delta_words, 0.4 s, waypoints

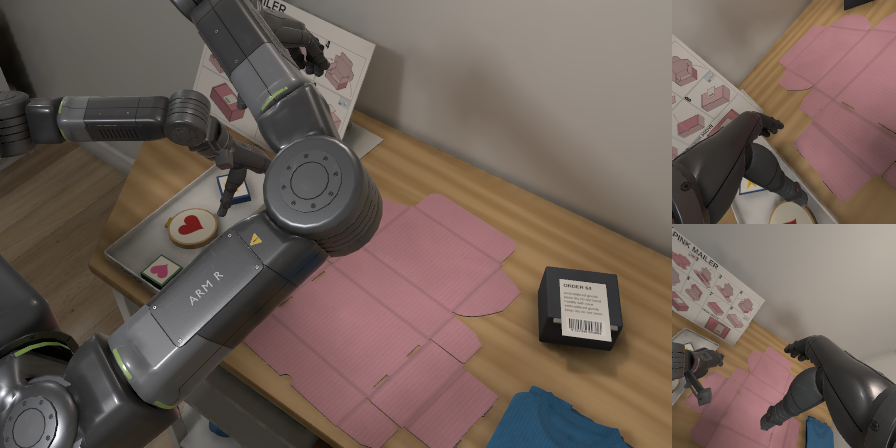R -91 607 824, 0 100 0, 68 0 73, 96, tips 15 -12 123, 21 106 124, 4 106 125, -13 107 122, -28 104 102. L -164 954 930, -7 99 -16, -86 -14 -50, 96, tips 15 12 123, 21 -106 124, 4 -106 125, -13 -107 122, -28 -104 102. Base. Camera 1047, -1 74 68, 100 1 0

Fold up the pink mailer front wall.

R right 0 L right 26 down 10 near 11 tipaway 8 cw 6 tipleft 2 B500500500
